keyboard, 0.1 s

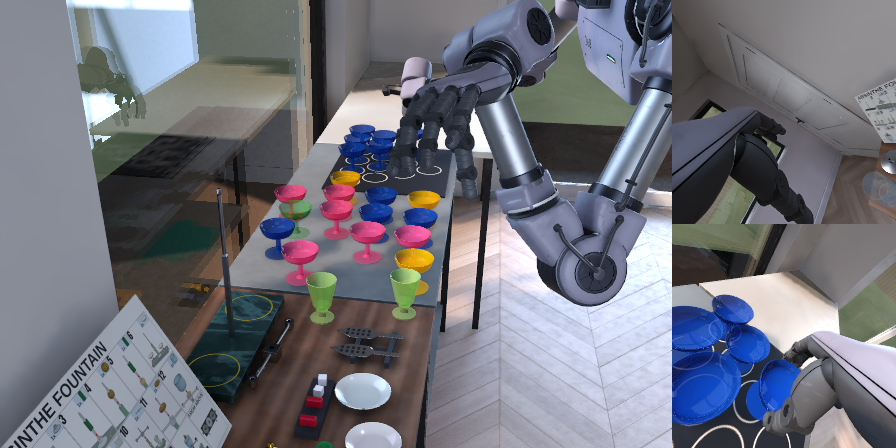R 202 664 1953, 0 100 -1, 12 1 99, 64, tips 15 8 124, 24 87 125, 5 88 125, -12 42 56, -28 39 51. L 104 286 697, -11 81 -57, 69 48 54, 96, tips 15 12 123, 26 -105 124, 5 -106 125, -16 -106 122, -40 -102 103. Base. Camera 762, -1 44 90, 100 1 0

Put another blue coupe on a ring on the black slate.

R> a1 f5 w1 x15 thumb 0 -7 0 index 0 5 0 middle 0 3 0 ring 0 -1 0
